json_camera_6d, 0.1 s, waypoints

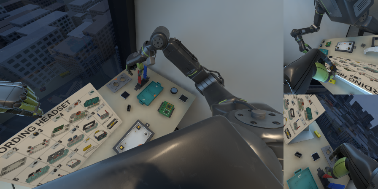R -35 -111 553, 1 53 85, -98 -14 10, 15, tips 15 26 124, 15 68 125, 6 43 74, -10 40 66, -22 39 60. L -348 61 332, 4 53 85, -99 12 -3, 6, tips 15 -32 124, 16 -61 126, 7 -45 64, -10 -42 58, -21 -41 53. Base. Head -20 58. Camera 623, 0 -53 -85
{"right": {"position": [-0.035, -0.111, 0.553], "rotation": [-0.176, 0.838, -0.517, -0.984, -0.144, 0.102], "gripper": 0.015, "thumb": [0.015, 0.026, 0.124], "index": [0.015, 0.068, 0.125], "middle": [0.006, 0.043, 0.074], "ring": [-0.010, 0.040, 0.066], "little": [-0.022, 0.039, 0.060]}, "left": {"position": [-0.348, 0.061, 0.332], "rotation": [0.117, 0.842, -0.527, -0.992, 0.120, -0.029], "gripper": 0.006, "thumb": [0.015, -0.032, 0.124], "index": [0.016, -0.061, 0.126], "middle": [0.007, -0.045, 0.064], "ring": [-0.010, -0.042, 0.058], "little": [-0.021, -0.041, 0.053]}, "base": [0.000, 0.000, 0.000], "head": [-0.347, 1.010]}

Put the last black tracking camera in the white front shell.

{"right": {"position": [-0.035, -0.111, 0.554], "rotation": [-0.176, 0.837, -0.518, -0.984, -0.145, 0.101], "gripper": 0.015, "thumb": [0.015, 0.026, 0.124], "index": [0.014, 0.067, 0.126], "middle": [0.006, 0.043, 0.074], "ring": [-0.010, 0.040, 0.066], "little": [-0.021, 0.039, 0.059]}, "left": {"position": [-0.256, 0.062, 0.332], "rotation": [-0.047, 0.844, -0.534, -0.998, -0.014, 0.066], "gripper": 0.000, "thumb": [0.016, -0.040, 0.122], "index": [0.016, -0.055, 0.123], "middle": [0.007, -0.045, 0.064], "ring": [-0.010, -0.040, 0.059], "little": [-0.021, -0.041, 0.053]}, "base": [0.000, 0.000, 0.000], "head": [-0.336, 0.998]}
